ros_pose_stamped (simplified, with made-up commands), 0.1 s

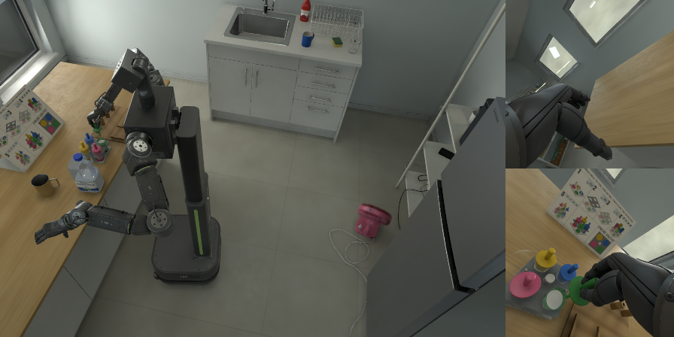R 459 -278 183, 0 -1 -100, 96 -29 1, 5, tips 13 30 104, 20 48 105, 5 48 105, -8 36 47, -18 35 43. L 384 478 318, 32 8 -94, -91 -25 -34, 81, tips 12 8 104, 18 -87 105, 3 -88 106, -10 -88 102, -24 -87 86. Base. Camera -336 1173 1611, -4 -64 -77, -100 0 5
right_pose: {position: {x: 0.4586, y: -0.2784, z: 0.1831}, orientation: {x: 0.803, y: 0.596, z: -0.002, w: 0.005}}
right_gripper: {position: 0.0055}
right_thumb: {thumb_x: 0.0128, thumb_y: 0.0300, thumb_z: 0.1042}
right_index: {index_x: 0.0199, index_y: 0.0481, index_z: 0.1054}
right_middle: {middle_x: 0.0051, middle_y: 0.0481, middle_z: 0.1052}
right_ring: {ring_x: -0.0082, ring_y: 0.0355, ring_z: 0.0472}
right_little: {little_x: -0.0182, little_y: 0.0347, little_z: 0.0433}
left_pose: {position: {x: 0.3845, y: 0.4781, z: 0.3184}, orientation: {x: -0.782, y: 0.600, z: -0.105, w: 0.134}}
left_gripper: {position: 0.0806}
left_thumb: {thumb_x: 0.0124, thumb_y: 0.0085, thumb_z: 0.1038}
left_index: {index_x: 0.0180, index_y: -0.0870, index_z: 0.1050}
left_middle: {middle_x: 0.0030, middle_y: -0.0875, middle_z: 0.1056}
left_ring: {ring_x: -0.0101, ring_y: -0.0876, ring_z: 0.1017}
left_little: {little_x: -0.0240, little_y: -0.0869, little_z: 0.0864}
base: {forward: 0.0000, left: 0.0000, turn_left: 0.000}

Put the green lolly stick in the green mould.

right_pose: {position: {x: 0.4570, y: -0.2631, z: 0.1792}, orientation: {x: 0.796, y: 0.605, z: 0.001, w: 0.003}}
right_gripper: {position: 0.0000}
right_thumb: {thumb_x: 0.0144, thumb_y: 0.0405, thumb_z: 0.1012}
right_index: {index_x: 0.0190, index_y: 0.0424, index_z: 0.1033}
right_middle: {middle_x: 0.0049, middle_y: 0.0437, middle_z: 0.1032}
right_ring: {ring_x: -0.0083, ring_y: 0.0352, ring_z: 0.0474}
right_little: {little_x: -0.0179, little_y: 0.0346, little_z: 0.0435}
left_pose: {position: {x: 0.3842, y: 0.4781, z: 0.3184}, orientation: {x: -0.782, y: 0.600, z: -0.105, w: 0.134}}
left_thumb: {thumb_x: 0.0123, thumb_y: 0.0085, thumb_z: 0.1038}
left_index: {index_x: 0.0180, index_y: -0.0881, index_z: 0.1049}
left_little: {little_x: -0.0242, little_y: -0.0874, little_z: 0.0861}
